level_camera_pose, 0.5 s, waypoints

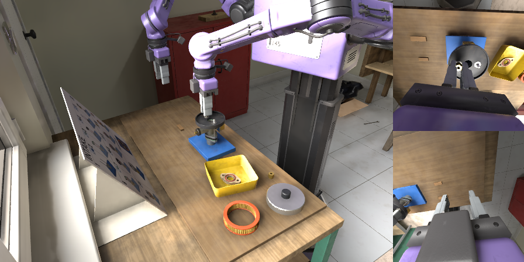R -156 413 1008, 0 100 0, -48 0 88, 50. L 6 457 816, 0 100 0, 34 0 -94, 14. Base. Camera 606, -3 55 83, 100 6 0
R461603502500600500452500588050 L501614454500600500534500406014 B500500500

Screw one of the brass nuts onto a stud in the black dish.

L501615454500600500545500411029
